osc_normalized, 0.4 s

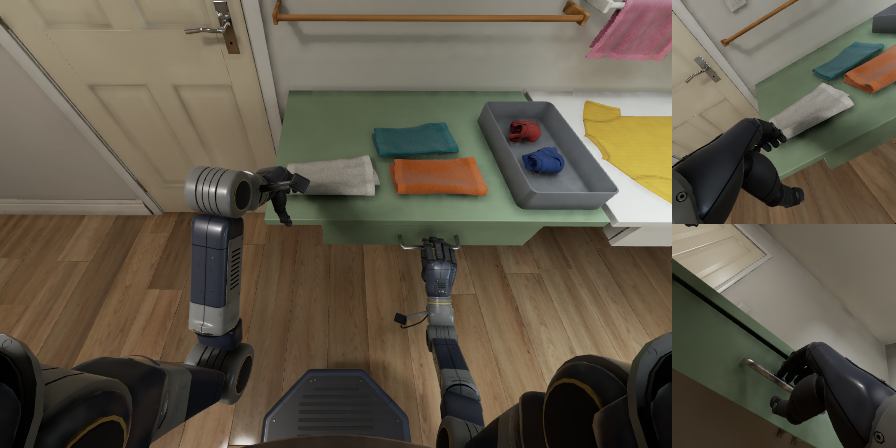R 490 -251 712, 97 0 -22, 22 0 97, 29, tips 15 24 124, 21 67 125, 4 69 125, -13 70 122, -27 72 109. L 488 102 905, 8 -21 -98, -100 0 -8, 72, tips 15 -3 125, 21 -91 126, 4 -91 125, -13 -91 122, -28 -92 108. Base. Head 0 55. Camera 104 0 1381, 57 0 -82, 0 -100 0

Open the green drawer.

[0.000, 0.000, 0.000, 0.000, 0.000, 0.000, 0.65, 0.001, 0.014, 0.000, 0.000, -0.031, 0.001, -0.001, -0.035, 0.000, 0.000, -0.036, 0.000, 0.000, -0.034, 0.000, 0.000, 0.000, 0.000, 0.000, 0.000, 0.000, -0.52, 0.000, 0.000, 0.000, 0.000, 0.000, 0.000, 0.000, 0.000, 0.000, 0.000, 0.000, 0.000, 0.000, 0.000, 0.000, 0.000, 0.000, 0.000, 0.000, 0.000]
